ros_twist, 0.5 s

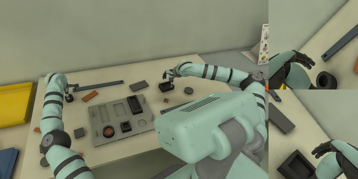R 599 -321 918, 0 0 -100, 100 -8 0, 68, tips 12 -1 104, 18 79 105, 3 79 105. L 771 245 919, 0 0 -100, -100 9 0, 64, tips 12 -1 104, 18 -77 105, 3 -78 105. Base. Camera 76 205 1583, 60 -34 -72, -46 -89 3

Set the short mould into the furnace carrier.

right_twist: {linear: {x: 0.001, y: 0.003, z: -0.011}, angular: {x: 0.00, y: 0.00, z: 0.00}}
right_gripper: {position: 0.068}
right_thumb: {thumb_x: 0.000, thumb_y: 0.000, thumb_z: 0.000}
right_index: {index_x: 0.000, index_y: 0.000, index_z: 0.000}
right_middle: {middle_x: 0.000, middle_y: 0.000, middle_z: 0.000}
left_twist: {linear: {x: 0.000, y: 0.000, z: 0.000}, angular: {x: 0.00, y: 0.00, z: 0.00}}
left_gripper: {position: 0.065}
left_thumb: {thumb_x: 0.000, thumb_y: 0.000, thumb_z: 0.000}
left_index: {index_x: 0.000, index_y: 0.000, index_z: 0.000}
left_middle: {middle_x: 0.000, middle_y: 0.000, middle_z: 0.000}
cmd_vel: {linear: {x: 0.000, y: 0.000}, angular: {z: 0.000}}
